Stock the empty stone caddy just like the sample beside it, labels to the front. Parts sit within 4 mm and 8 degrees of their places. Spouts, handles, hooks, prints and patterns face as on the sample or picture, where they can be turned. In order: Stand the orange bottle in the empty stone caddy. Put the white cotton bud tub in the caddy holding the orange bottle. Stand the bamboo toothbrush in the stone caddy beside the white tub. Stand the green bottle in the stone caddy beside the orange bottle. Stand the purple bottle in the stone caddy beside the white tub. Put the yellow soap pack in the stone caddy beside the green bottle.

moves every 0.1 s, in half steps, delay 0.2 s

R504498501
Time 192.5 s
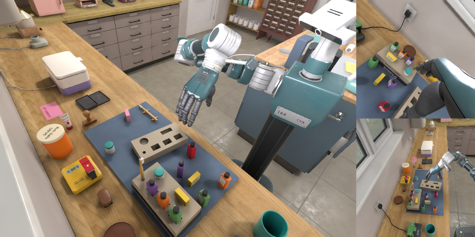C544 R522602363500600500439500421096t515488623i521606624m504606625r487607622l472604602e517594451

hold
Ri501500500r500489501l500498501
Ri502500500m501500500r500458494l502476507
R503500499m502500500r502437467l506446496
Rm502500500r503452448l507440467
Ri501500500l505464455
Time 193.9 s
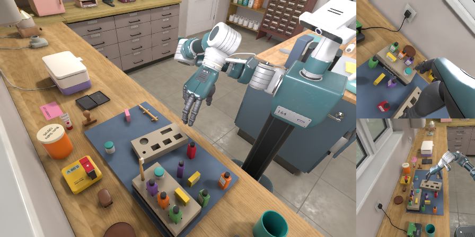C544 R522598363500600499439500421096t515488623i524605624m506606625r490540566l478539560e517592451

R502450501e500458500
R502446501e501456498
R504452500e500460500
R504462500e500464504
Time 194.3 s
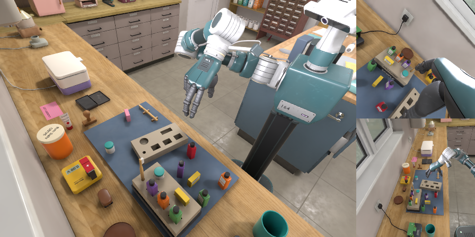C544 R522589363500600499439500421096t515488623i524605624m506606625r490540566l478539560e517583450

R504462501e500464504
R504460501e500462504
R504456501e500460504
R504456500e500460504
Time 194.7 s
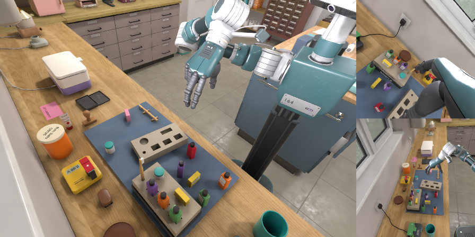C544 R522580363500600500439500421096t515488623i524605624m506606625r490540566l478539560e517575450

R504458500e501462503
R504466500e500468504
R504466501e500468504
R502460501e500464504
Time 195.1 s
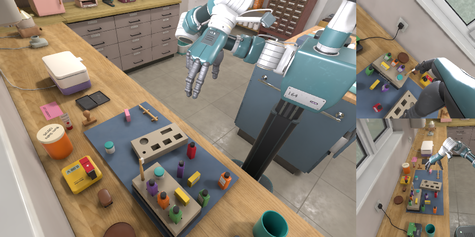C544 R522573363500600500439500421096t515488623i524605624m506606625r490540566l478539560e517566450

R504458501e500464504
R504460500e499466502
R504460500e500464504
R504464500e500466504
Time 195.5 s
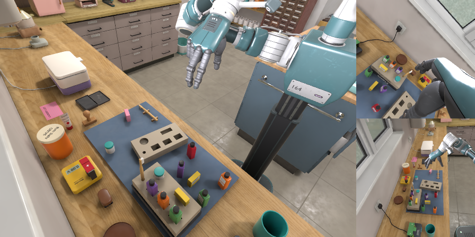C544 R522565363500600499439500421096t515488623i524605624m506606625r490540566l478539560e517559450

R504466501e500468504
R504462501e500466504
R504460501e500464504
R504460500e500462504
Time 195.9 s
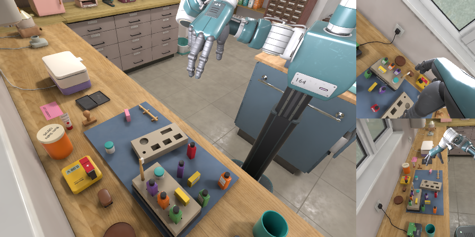C544 R522557363500600500439500421096t515488623i524605624m506606625r490540566l478539560e517551450

R504460500e500462504
R504462500e500464506
R504470501e501466509
R504482501e501478509
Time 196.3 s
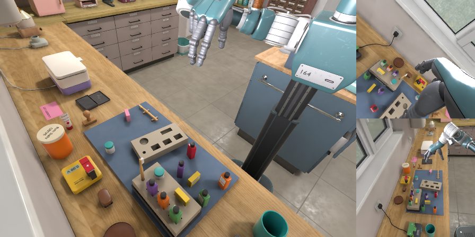C544 R522549363500600500439500421096t515488623i524605624m506606625r490540566l478539560e517542450

hold
hold
R503496499
hold
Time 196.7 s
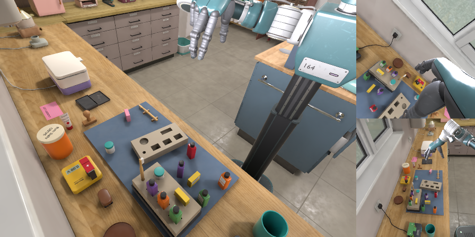C544 R522547363500600500439500421096t515488623i524605624m506606625r490540566l478539560e517539451

hold
hold
R509500499499500497500
R514504497498502493500
R521510491497502486500
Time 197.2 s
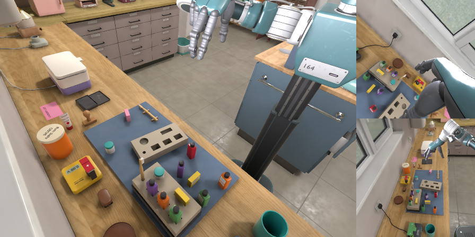C544 R522547363500600499439500421096t515488623i524605624m506606625r490540566l478539560e517539451

R532514484493504478500
R541518482493506469500e501504509
R551520479494508461500e501502509
R558518477493510452500e500506504
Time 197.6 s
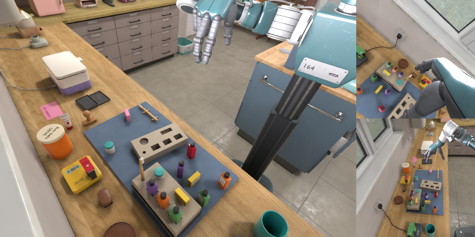C544 R527549360513599496437505422096t515488623i524605624m506606625r490540566l478539560e516540451

R568518475494514442500e499510502
R575516473496520434500e499510502
R579508473498524426500e499510502
R580500475504530418500e500512506
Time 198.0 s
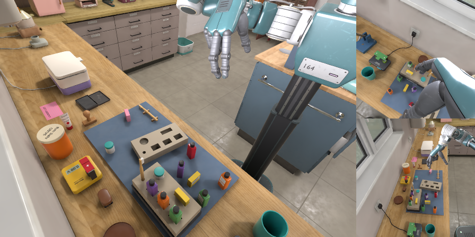C544 R541553355547587489436526427096t515488623i524605624m506606625r490540566l478539560e516541451

R578492475511534410500e500512506
R571482472519538402500e499512502
R562472468525542396500e499512502
R547466467534546391500e500514506
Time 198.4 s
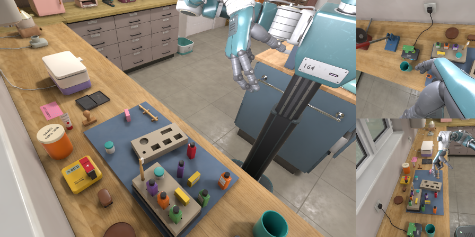C544 R560550348589538474454570446096t515488623i524605624m506606625r490540566l478539560e516543450

R532466463542548385500e500516506
R512466458552548381500e499516504
R495472453560548377500e499518504
R480480447565548375500e499514502
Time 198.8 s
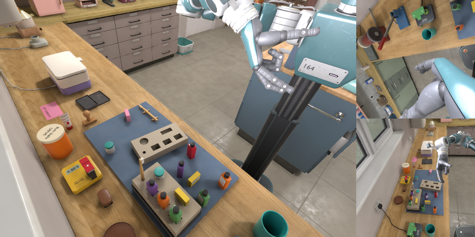C544 R566542340584483449504596474096t515488623i524605624m506606625r490540566l478539560e516546451

R469492441568546374500e499508497
R465506435567546376500e497508490
R464524432568546380500e497502480
R467546436567544387500e496500477
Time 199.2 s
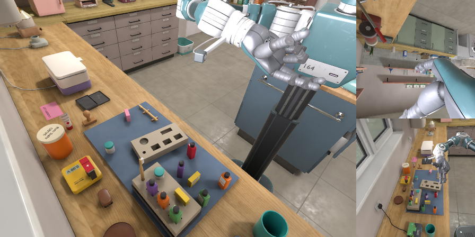C544 R558538327530461413579562499096t515488623i524605624m506606625r490540566l478539560e515547449

R470566445566544395500e497496475
R475586458568546402500
R482600474569546411500
R488610491568546417500
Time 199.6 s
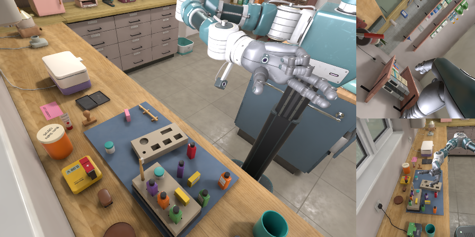C544 R548551314481505402597489481096t515488623i524605624m506606625r490540566l478539560e514547443

R494616504566546423500
R501616520565546431500
R507610531562544440500
R512600541558542450500e501488481
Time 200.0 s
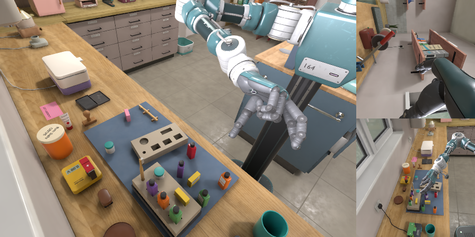C544 R544581314474569433560457432096t515488623i524605624m506606625r490540566l478539560e514545438

R516592547555540457500e501486481
R517576550550536464500e502486484
R517566550545532472500e501492487
R514552546538528478500e502492490
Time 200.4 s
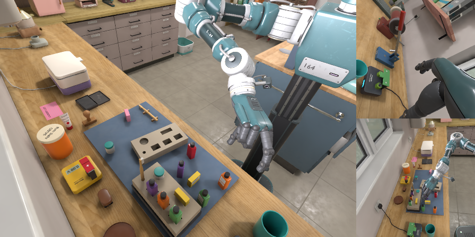C544 R547599324486594468528472408096t515488623i524605624m506606625r490540566l478539560e514543435

R515540540531524482500e501494492
R512528530524518488500
R511518521516510493500
R508510512510506497500
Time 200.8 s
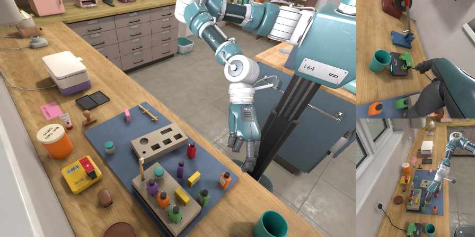C544 R550611335499600496504496400096t515488623i524605624m506606625r490540566l478539560e514542433

hold
hold
hold
R502500501
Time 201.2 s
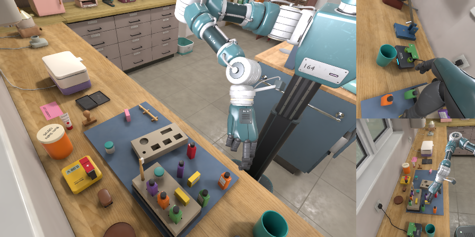C544 R551612337500600500502500400096t515488623i524605624m506606625r490540566l478539560e514542432

Rt500501500i500497501m500499500
R504508501t500506501i500490501m500493500
R508518501t500512501i500486501m500488500
R508534501t500514501i500488500m500488500
R506550500t500512500i500489500m500488500
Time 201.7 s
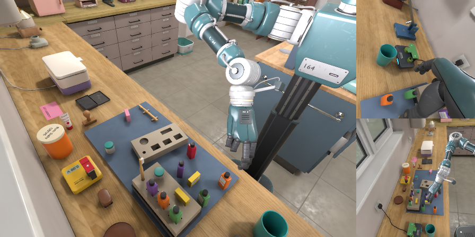C544 R551614337500600500502500400087t515494624i524595626m506599625r490540566l478539560e514543432

R503560499t500512500i500489500m500488500
R502562501t500513500i500489500m500488500e499532491
R502560501498500499500t500512500i500489500m500488500e499526491
R504560501t500510500i500489500m500488500e500532489
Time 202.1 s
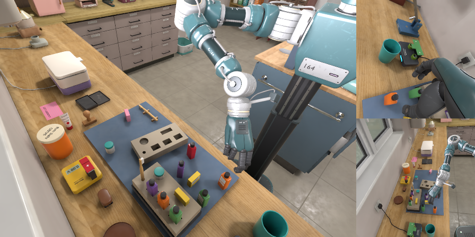C544 R551626337500600500502500400056t515511624i524580626m506583625r490540566l478539560e514549429

R504556500t500509500i500494500m500493500
R504558500t500502500i500496500m500495500
R503544499t500503500m500497500
R502532501t500503499i500497499m500497499l501500499
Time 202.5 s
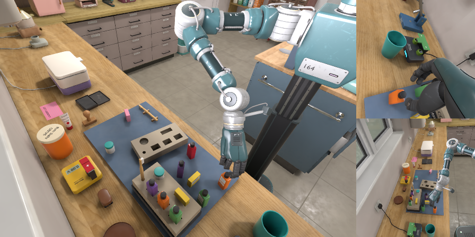C544 R551638337500600500502500400034t515522625i524570626m506572625r490540566l478539560e514556427

R504516501t500500499i500500499m500499500l501500500
Rt500501500i500501500
hold
hold
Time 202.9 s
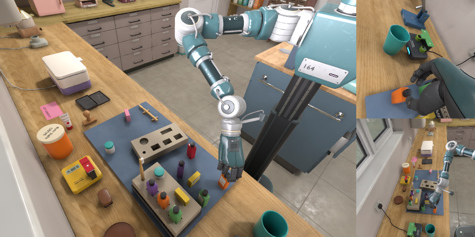C544 R551642337500600500502500400031t515524624i524570625m506570625r490540566l479539560e514559427

hold
hold
hold
R504498500
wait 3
R503506503
R502514505501498503500
R500520504
R501522503
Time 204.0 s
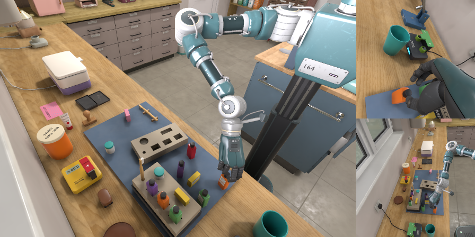C544 R551643337500600500502500400031t515524624i524570625m506570625r490540566l479539560e514560427

R502520501
R504516501
R502510501
R502508501
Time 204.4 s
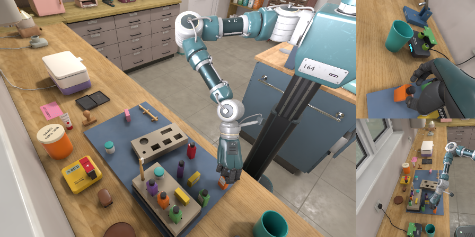C544 R551648337499600500503500400031t515524624i524570625m506570625r490540566l479539560e514562426

hold
hold
hold
Rt500505500i500495500m500495500
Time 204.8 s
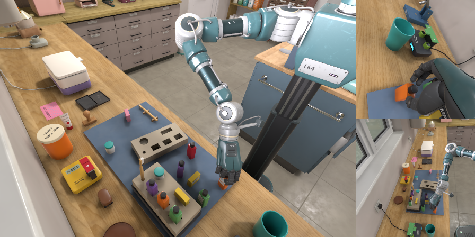C544 R551649337499600500503500400031t515524624i524570625m506570625r490540566l479539560e514563426

hold
Ri500495500m500495500
Rt500504500i500495500m500495500
Rt500504500i500495500m500495500
Rt500504500i500494500m500495500
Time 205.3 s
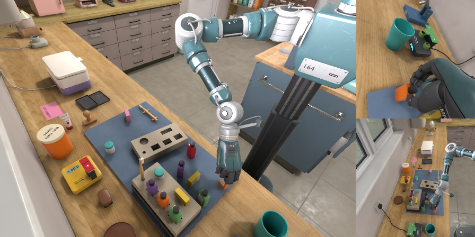C544 R551649337499600500503500400021t515529624i524564625m506564625r490540566l479539560e514563426

Rt500504500i500494500m500495500
Rt500499500i500496500m500494500
Rt500505499i499498499m500498499r500500499l500500499
Rt501512496i499497498m500497497r500500497l500500497
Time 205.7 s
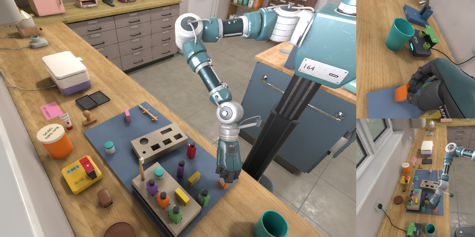C544 R551649337499600500503500400012t515531625i524558626m506558626r490540566l479539560e514563426

Rt501517495i499495498m500496497
Rt501515495m500494497r500500497l501500497
R504496500i498492497m500493497r500500497
R504488500r500500497l500500498
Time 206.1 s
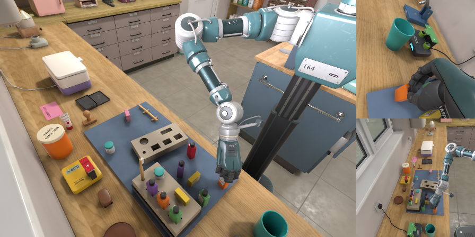C544 R551649337499600500503500400010t516534624i524559626m506559625r490540564l479539557e514563426

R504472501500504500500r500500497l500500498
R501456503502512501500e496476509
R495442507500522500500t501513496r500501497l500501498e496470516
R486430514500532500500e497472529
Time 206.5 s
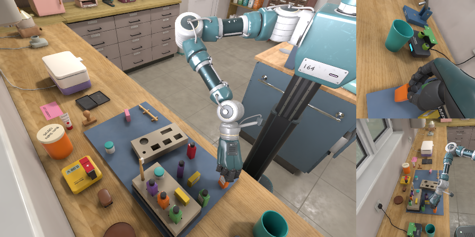C544 R551645338499600500501500400010t516534624i523559625m507559625r491540560l479540554e514561427

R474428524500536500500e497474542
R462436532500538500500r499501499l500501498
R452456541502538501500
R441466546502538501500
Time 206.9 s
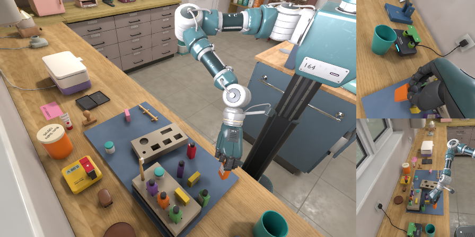C544 R545630342499600500474500403009t516534624i523558625m506558625r490541557l479541552e514555435

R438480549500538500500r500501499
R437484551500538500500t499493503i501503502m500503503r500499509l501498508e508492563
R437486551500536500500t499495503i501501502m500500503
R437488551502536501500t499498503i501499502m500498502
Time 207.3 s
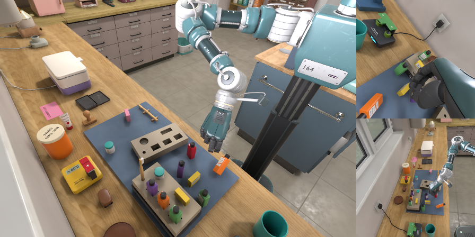C544 R534625351500600500452500412000t516543621i522553624m506553623r490541557l478541551e515554448

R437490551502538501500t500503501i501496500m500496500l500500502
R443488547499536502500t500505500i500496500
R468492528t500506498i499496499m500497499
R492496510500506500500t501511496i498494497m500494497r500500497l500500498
